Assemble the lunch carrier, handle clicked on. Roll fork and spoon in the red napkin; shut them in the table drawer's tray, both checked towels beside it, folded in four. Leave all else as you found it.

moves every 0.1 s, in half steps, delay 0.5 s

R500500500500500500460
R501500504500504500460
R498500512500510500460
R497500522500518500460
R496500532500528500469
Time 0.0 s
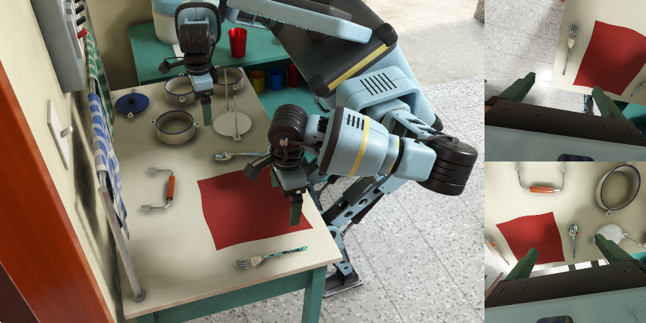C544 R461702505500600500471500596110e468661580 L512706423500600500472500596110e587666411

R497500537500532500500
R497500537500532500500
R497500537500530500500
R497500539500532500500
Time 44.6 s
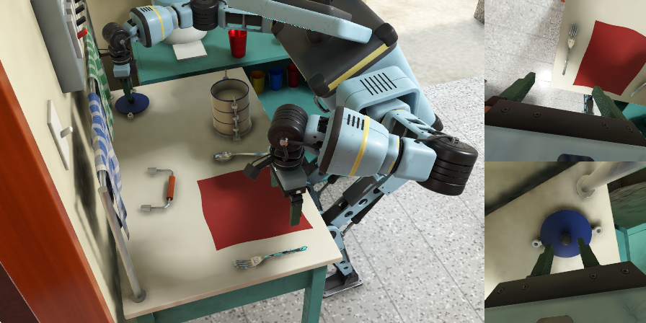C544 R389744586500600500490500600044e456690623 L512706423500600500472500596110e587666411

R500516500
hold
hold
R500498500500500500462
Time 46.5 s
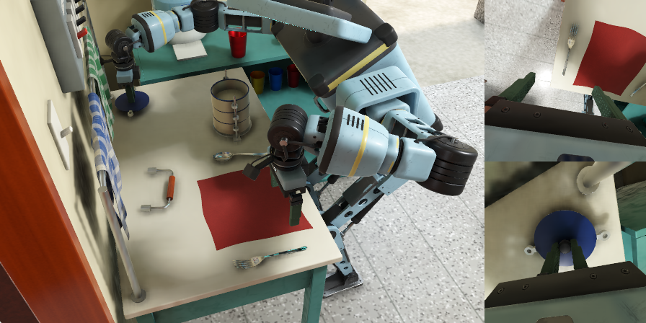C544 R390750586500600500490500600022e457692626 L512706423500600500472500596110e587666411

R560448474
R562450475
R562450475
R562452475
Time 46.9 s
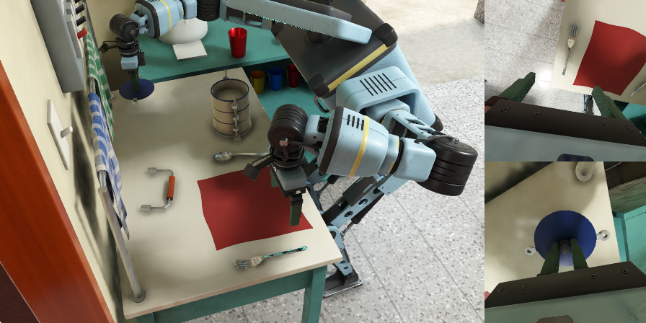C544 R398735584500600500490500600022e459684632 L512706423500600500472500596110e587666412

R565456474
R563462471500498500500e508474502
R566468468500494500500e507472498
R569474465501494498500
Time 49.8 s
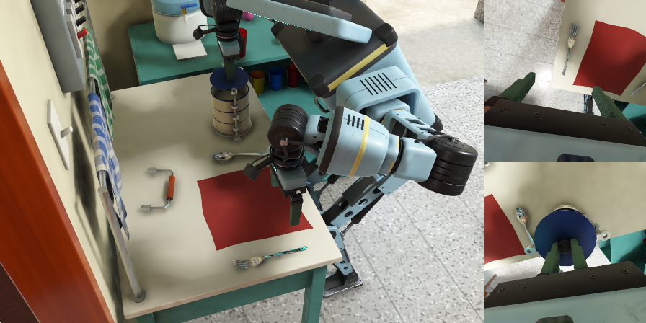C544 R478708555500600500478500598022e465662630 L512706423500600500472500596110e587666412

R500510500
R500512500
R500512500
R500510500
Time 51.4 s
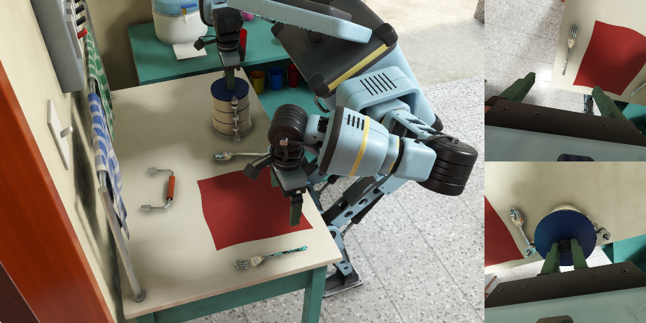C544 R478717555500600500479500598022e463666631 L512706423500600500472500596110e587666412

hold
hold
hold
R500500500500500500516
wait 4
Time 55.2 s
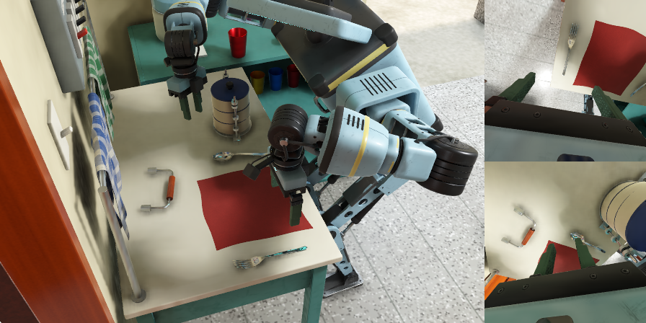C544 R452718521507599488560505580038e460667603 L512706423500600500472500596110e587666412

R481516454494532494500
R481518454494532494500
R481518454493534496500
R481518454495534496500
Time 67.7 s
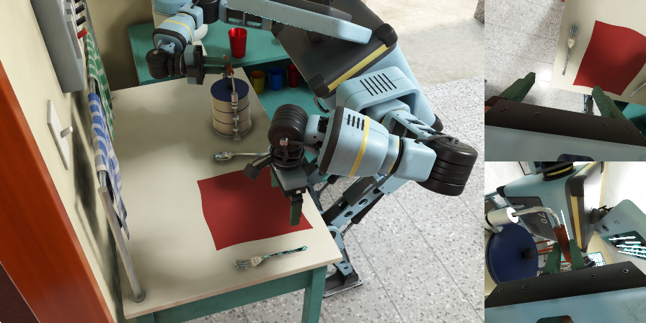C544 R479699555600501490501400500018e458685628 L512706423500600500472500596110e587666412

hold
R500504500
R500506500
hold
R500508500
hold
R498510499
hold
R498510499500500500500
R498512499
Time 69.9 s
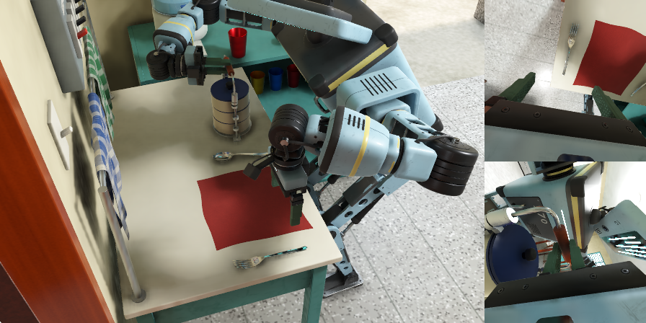C544 R479700555600499491499400501018e458686628 L513706423500600500472500596110e587666412

R496524499
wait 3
R498518499e499494496
R498512499
R496508499
R496502499
R498498499
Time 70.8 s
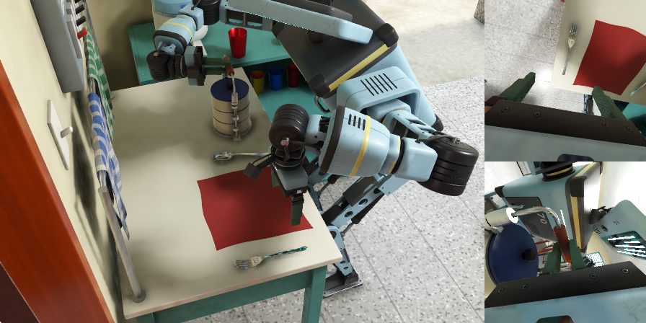C544 R479700555600498491498400501018e457687628 L513706423500600500472500596110e587666412

R498496499
R498492499
R498490499
hold
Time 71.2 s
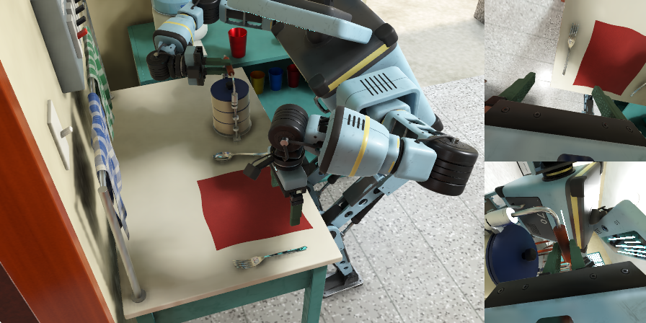C544 R479700555600499491499400501018e458686628 L512706423500600500472500596110e587666412

hold
hold
hold
hold
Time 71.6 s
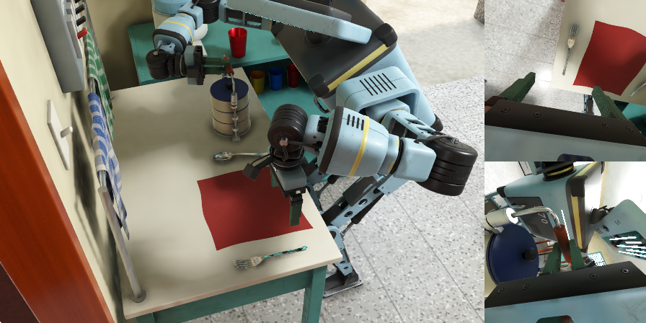C544 R479700555600501491501400500018e458685628 L512706423500600500472500596110e587666412

R502500501
R502504501
R502504501
R502502501
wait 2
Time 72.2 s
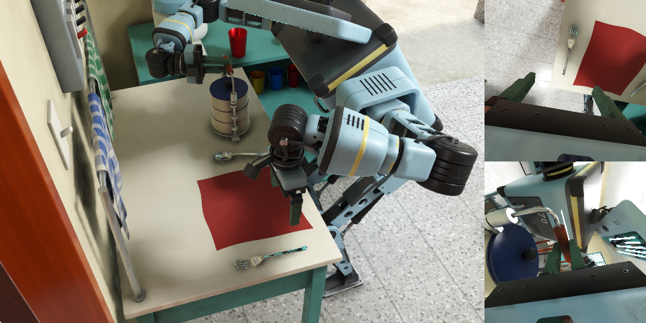C544 R479699555600501491501400500018e458685628 L512706423500600500472500596110e587666412

hold
R502502501501500498520
hold
R500502500
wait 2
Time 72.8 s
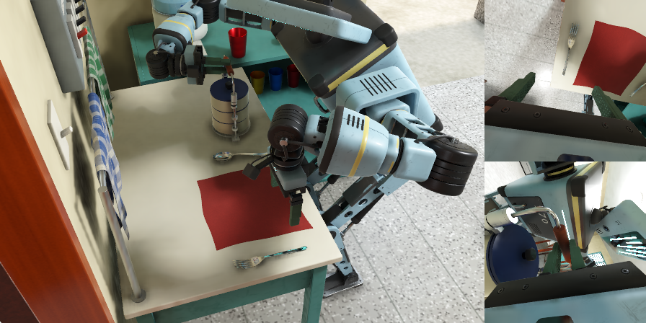C544 R479700555600501491501400500018e458685628 L512706423500600500472500596110e587666412

hold
R494500500
R480500502
R472498504498500506500
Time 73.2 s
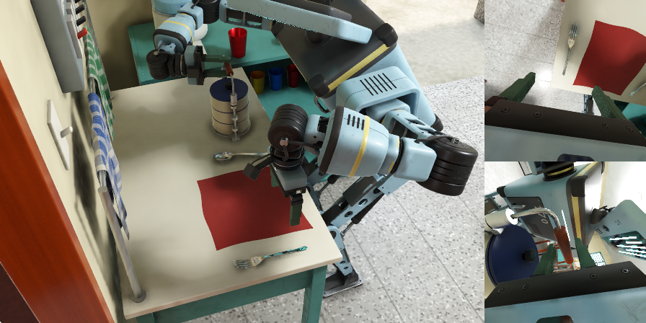C544 R479700555600500491500400500038e458685628 L512706423500600500472500596110e587666412

R469496505498502514500
R473492506497504522500
R480488511498506527500
R486488512499502531500e510462514
R490492514499496531500e509462505
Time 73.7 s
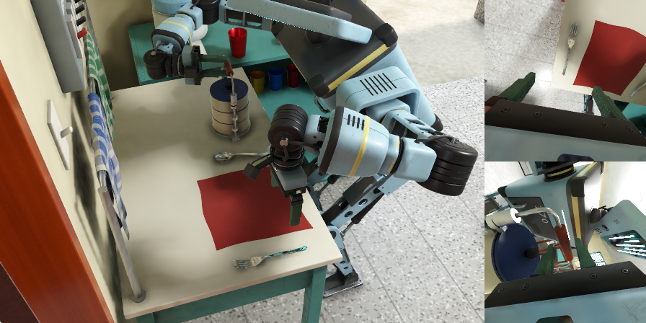C544 R476700555600500491500400500038e457686627 L512706423500600500472500596110e587666412

R488494511497492530500e507468498
R488494511497490530500e507468496
R488492511499490531500
R488494513499490531500
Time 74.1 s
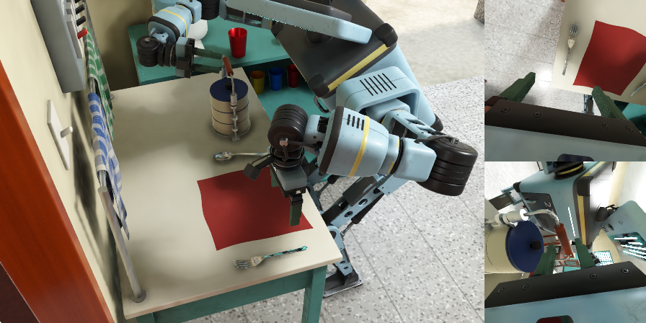C544 R471698557598517487518402501038e458682628 L512706423500600500472500596110e587666412

R486494512499490531500
R486494512497490530500
R486494510497490530500
R486494512499492531500
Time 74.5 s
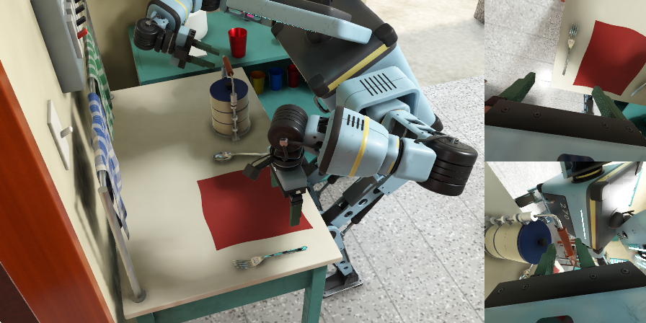C544 R469697559593537492537407504038e460674628 L512706423500600500472500596110e587666412

R486492512498492533500
R486492512496490532500
R484494512497492530500e515472511
R482496511497494530500
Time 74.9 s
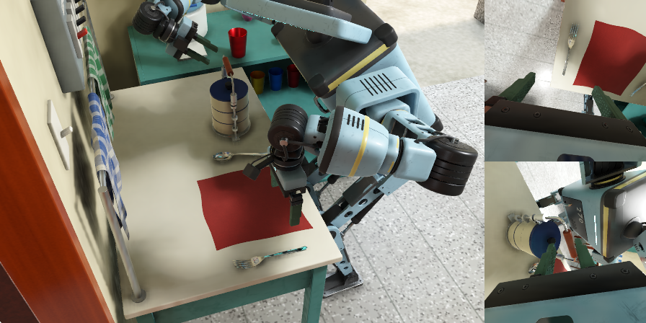C544 R466695563580560498560420510038e462668628 L512706423500600500472500596110e587666412

R481498513496494532500
R481498513496494532500
R479496513497494530500
R480496511497494530500
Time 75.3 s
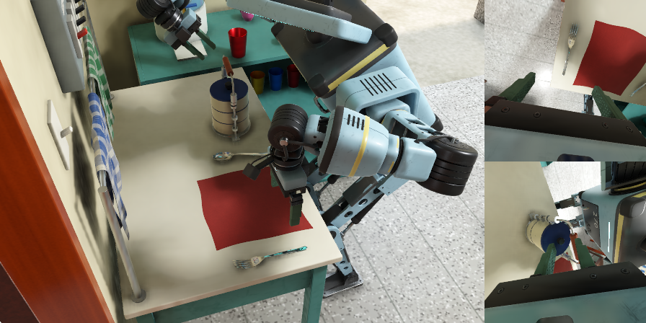C544 R463694565566575502574435515038e464663630 L512706423500600500472500596110e587666412

R482496511496494532500
R481494513496494532500
R479492513496494532500e518484522
R480494511497494530500e514492521
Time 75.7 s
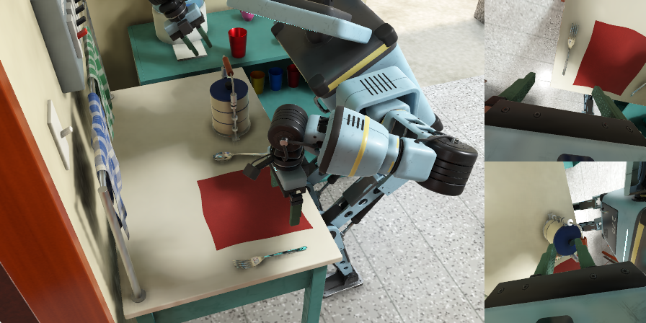C544 R458693568543590502588457520038e468659634 L512706423500600500472500596110e587666412

R483494509498494527500e507504519
R487496509497496522500e502510515
R492496506498498514500
hold
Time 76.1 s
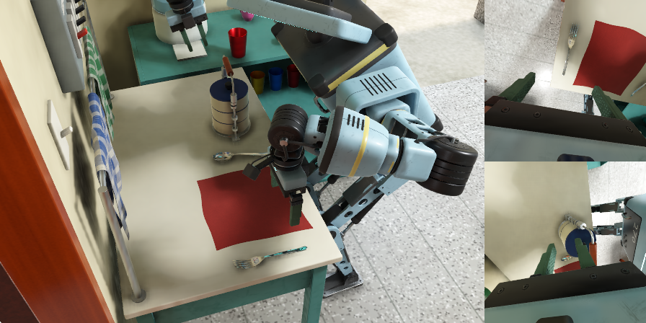C544 R454692571520598502595480525038e471657638 L512706423500600500472500596110e587666412

hold
hold
L495506517500500500460
L491512537500502500460
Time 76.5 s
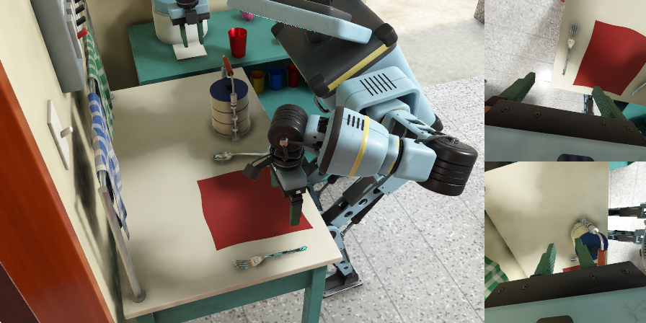C544 R451691573502600500596498529038e473656642 L512706423500600500472500596110e587666412

L484518558500504500460
L478522573500504500460
L477524581500504500460
L477526581500504500466
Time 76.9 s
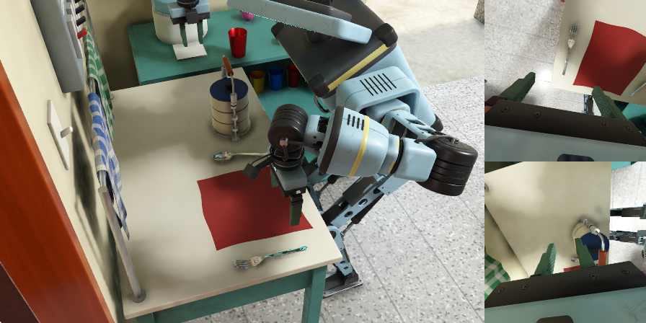C544 R450690573501600500596499529038e473657643 L512706423500600500471500596109e587666412

L477526581500504500500
L477526581500504500500
L477524583502504501500
L477526583501504502500
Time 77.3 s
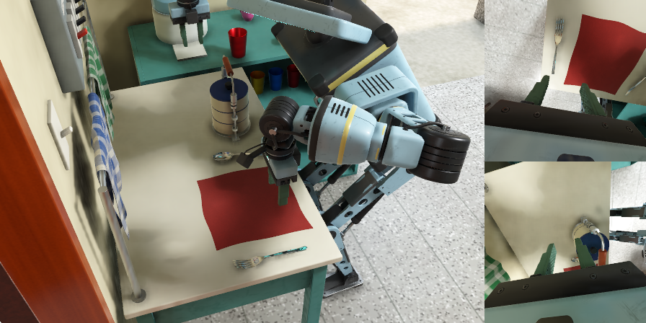C544 R450690573501600500596499529038e473657643 L508711437500600500474500597053e583660413

L477526581501506502500
L475526580e429482528
L475526582500504500500e418506517
L475526582500504500500e413522511
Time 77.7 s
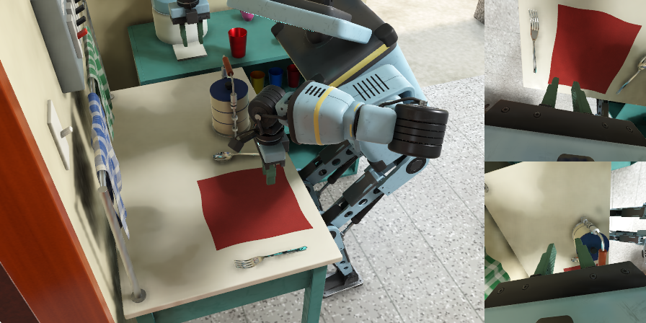C544 R450690573501600500596499529038e473657643 L504716455501600499477501597026e573650419

L477526581502504501500e412532513
L478528579502504501500e414536515
L479532577500504500500e410544521
L480534573500504500500e414550522
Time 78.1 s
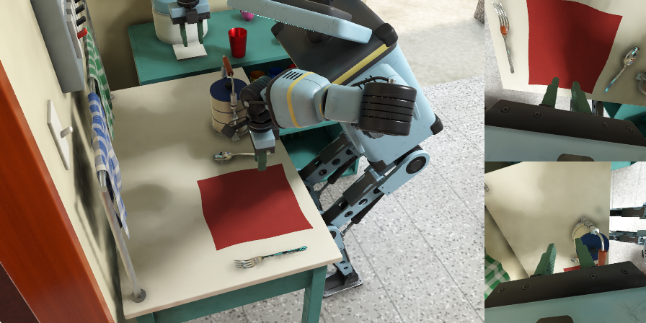C544 R451690573501600500596499529038e473656643 L499722473500600500480500598026e559643426

L486530554e433558509
L492522533e450574493
L495518524e455596484
L495514517e455626482
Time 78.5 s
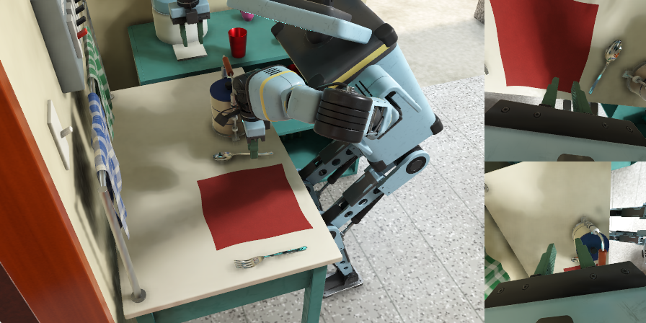C544 R451690573501600500596499529038e473657643 L495728490500600500483500599026e539649430

L495508509e471604487
Le489550495
hold
hold
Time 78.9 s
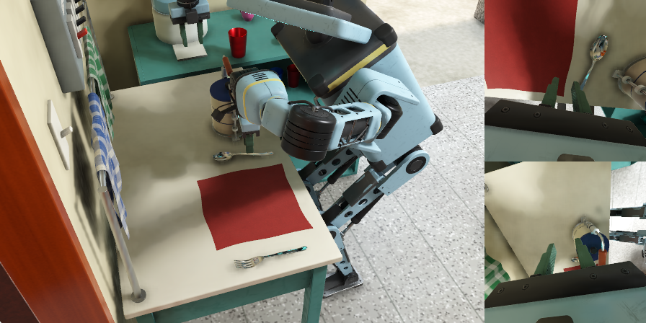C544 R450690573501600500596499529038e473657643 L492734501501600500485500599026e524662432

hold
R498502499 L500502500500500500500
hold
L501500498
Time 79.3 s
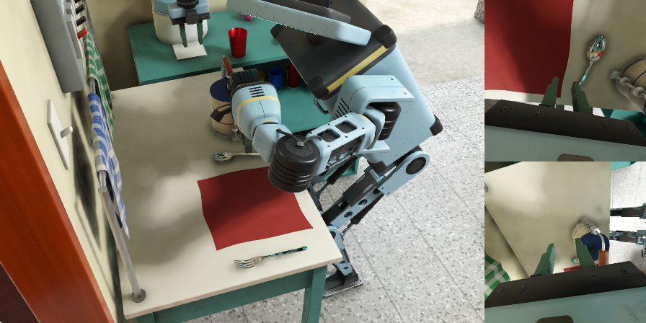C544 R450691573501600500596499529038e473657643 L491735503500600500484500599026e517681430

L499500496499498502500
L499500491498498501500
L497500489496500501500
L496498484496498501500
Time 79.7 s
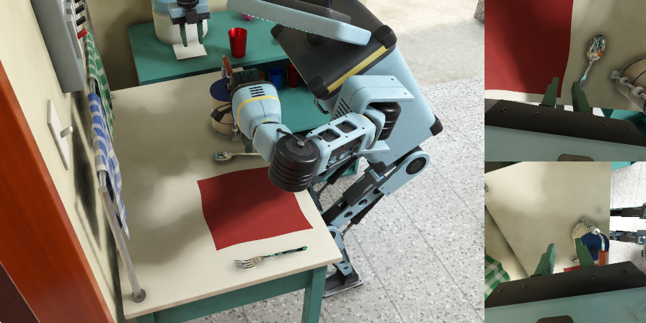C544 R450690573501600500596499529038e473657643 L491735503500600500484500599026e517681430

L496498480493498502500e509482497
L495498475491496501500e512476493
L494496471491496501500e514476494
L493494467491496501500e517478491
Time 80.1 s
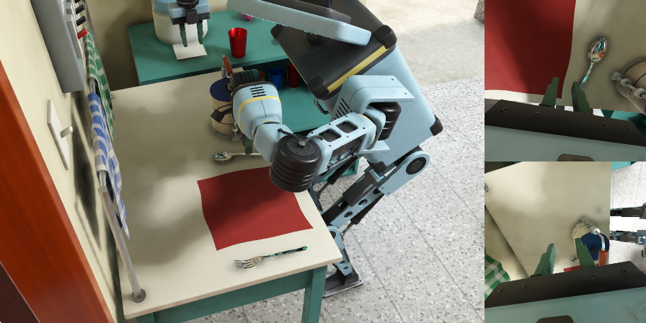C544 R450691573501600500596499529038e473657643 L491735501499600499484501599026e518681430

L495494463489496503500e519474491
L494492458489494503500e521472494
L495490455487494502500e523470492
L494488450487492502500e525468493
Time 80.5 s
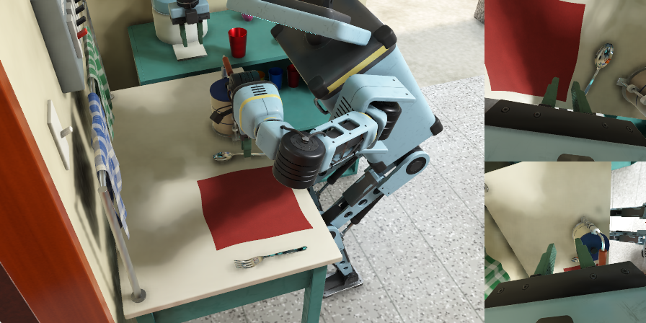C544 R450690573501600500596499529038e473657643 L490735497498600493482506598026e519677429

L495488446486492504500e529466494
L497484443486490504500e533464493
L500482439487490502500e535466494
L502480438487488502500e538466493
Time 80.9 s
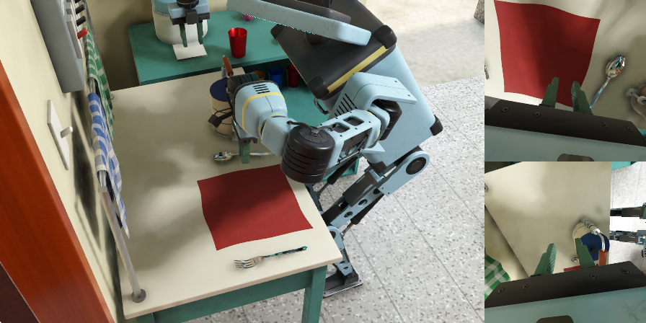C544 R450691573501600500596499529038e473657643 L489733488497599486478513597026e524672427

L503478434486488504500e542466494
L506474431486488504500e546466493
L511474428487486502500e548468494
L516472427487484502500e552468495
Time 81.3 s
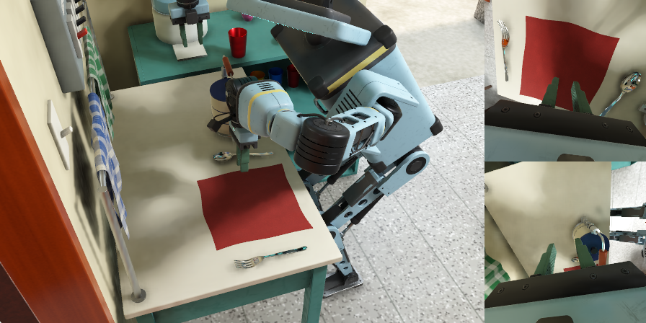C544 R450691573501600500596499529038e473657643 L488730476496597475471523593026e530665426

L518472426489484503500e554474494
L522470427491484503500e559476493
L527472427493484504500e562478494
L530472428493482504500e562482494
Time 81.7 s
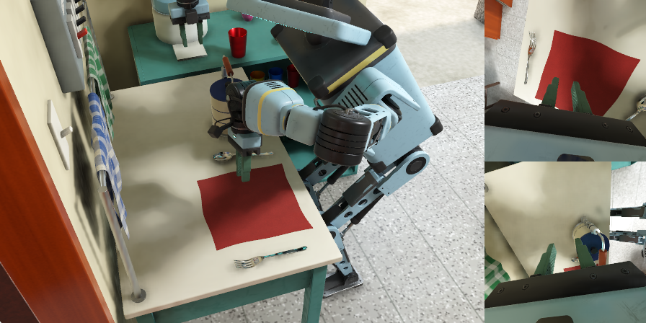C544 R450690573501600500596499529038e473657643 L489725461496594465462531587026e539658424

L536474429493482502500e562486496
L540476431495482503500e564490496
L543478434499482504500e566496495
L544482438501482504500e566500495
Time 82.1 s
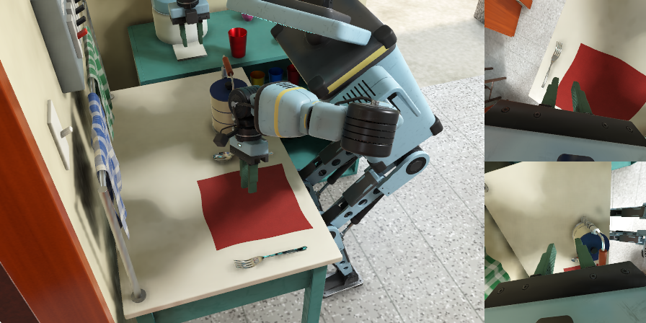C544 R450691573501600500596499529038e473657643 L493719445499591458451536580026e551652422

L547488441501484502500e564506496
L548492446503484503500e564510496
L549496450505484504500e562516496
L549502454507486504500e560520495
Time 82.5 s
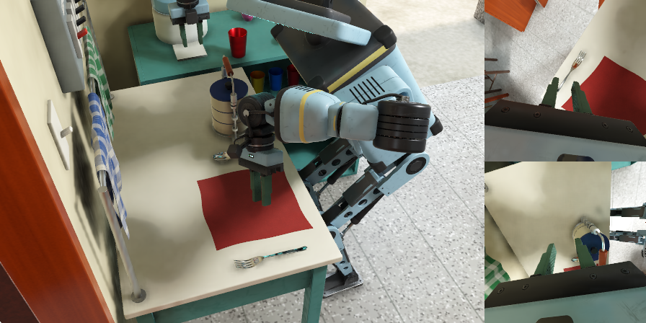C544 R450691573501600500596499529038e473657643 L501714430502589455440537571026e566649421

L548508460508488502500e556526494
L544512465510490503500e552528495
R500500500 L540518471511490504500e550532494
L537522476513492506500e545536495
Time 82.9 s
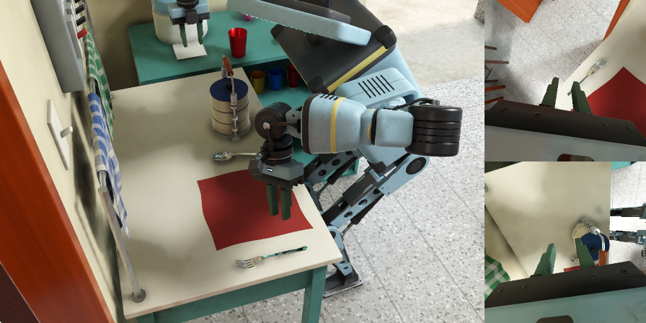C544 R450691573501600500596499529038e473657643 L511711417505591458430533564026e580650419

L533528481513494504500e540540493
L527530487513496504500e534544492
L521532492513498504500e530548490
L516534496516500503500e522546490
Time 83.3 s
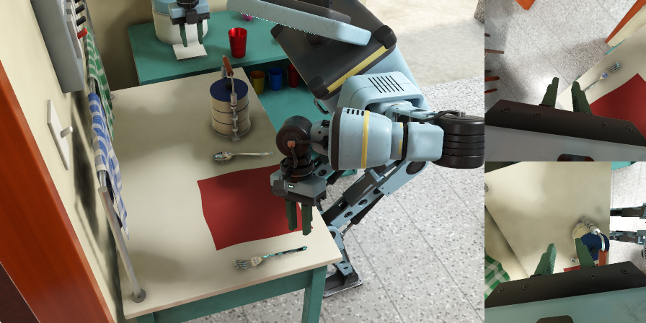C544 R450691573501600500596499529038e473657643 L521713408506593465424527560026e593656418

L510536501516502503500e516546490
L505536504513504504500e513546491
L500536508513506504500e507548490
L495534511513508504500e501544490
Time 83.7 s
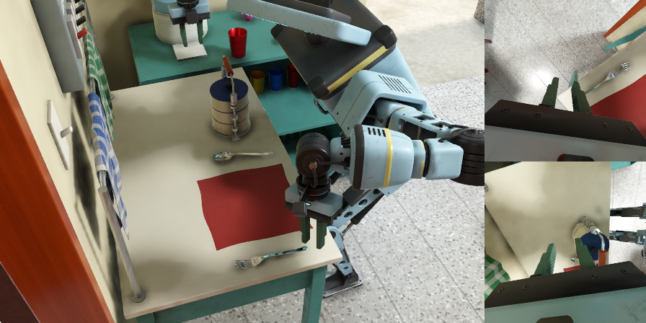C544 R450690573501600500596499529038e473657643 L528719405503597475421518559026e602665416

L490534514514510502500e497542489
L487532517512510502500e491540489
L482528518511512504500e486536490
L480526519510514503500e486536490
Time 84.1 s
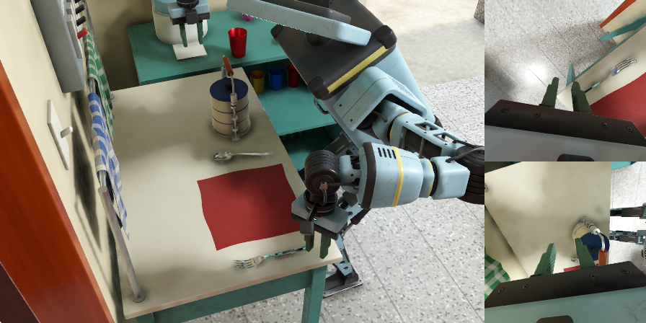C544 R450691573501600500596499529038e473657643 L530727405500599486422509562026e607675414

L478522518508514502500e485532489
L477520520508514502500e480528490
L477518522508514502500e476520490
L477516522506514500500e476518489
